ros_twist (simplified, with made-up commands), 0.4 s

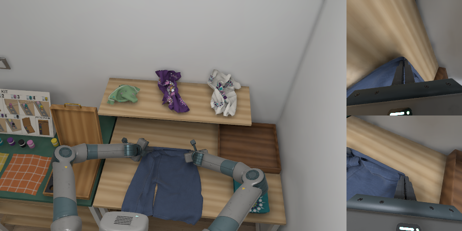R 787 -194 46, 63 19 -75, 32 -95 2, 4. L 788 52 47, 57 -34 -75, 62 -42 66, 5. Base. Camera -268 -207 1637, 64 7 -76, 10 -100 -1

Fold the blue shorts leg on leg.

right_twist: {linear: {x: 0.008, y: 0.000, z: -0.001}, angular: {x: 0.00, y: 0.00, z: 0.00}}
right_gripper: {position: 0.000}
left_twist: {linear: {x: 0.008, y: -0.001, z: -0.001}, angular: {x: 0.02, y: -0.02, z: 0.00}}
left_gripper: {position: 0.000}
cmd_vel: {linear: {x: 0.000, y: 0.000}, angular: {z: 0.000}}
